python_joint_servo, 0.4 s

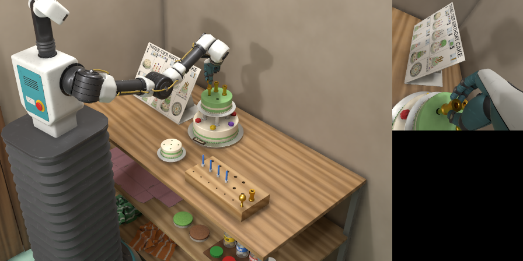R joints 65 9 49 34 -91 -49, 670 -238 298, 0 0 -100, 65 76 0, 18, tips 15 29 124, 23 61 126, 6 63 125, -10 41 60, -21 41 55. Torso joints 446. Base. Camera -1005 -1460 1443, 65 50 -57, 61 -79 0
arm.servo_j([1.129, 0.162, 0.863, 0.601, -1.593, -0.858])
arm.gripper.move(0.018)
arm.move_thumb(0.015, 0.029, 0.124)
arm.move_index(0.023, 0.061, 0.126)
arm.move_middle(0.006, 0.063, 0.125)
arm.move_ring(-0.010, 0.041, 0.060)
arm.move_little(-0.021, 0.041, 0.055)
torso.move(0.446)
base.move(0.000, 0.000, 0.000)

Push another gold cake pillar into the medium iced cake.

arm.servo_j([1.119, 0.161, 0.858, 0.601, -1.580, -0.865])
arm.gripper.move(0.003)
arm.move_thumb(0.015, 0.034, 0.123)
arm.move_index(0.023, 0.059, 0.125)
arm.move_middle(0.006, 0.060, 0.124)
arm.move_ring(-0.010, 0.042, 0.060)
